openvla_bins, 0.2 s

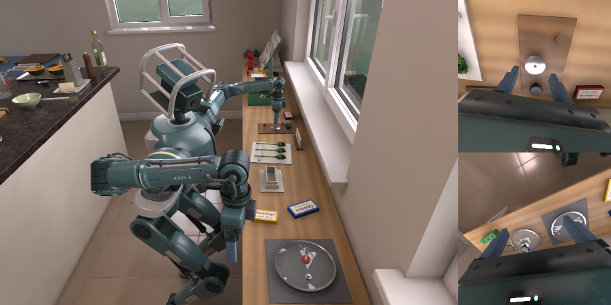R 19 207 753, 4 84 54, 22 -53 82, 110. L 265 -187 1724, 2 84 54, 22 -53 82, 62. Base. Camera 859, -4 -84 -54

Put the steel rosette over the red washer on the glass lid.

128 128 128 128 128 128 255 128 134 133 128 128 128 144 128 128 128
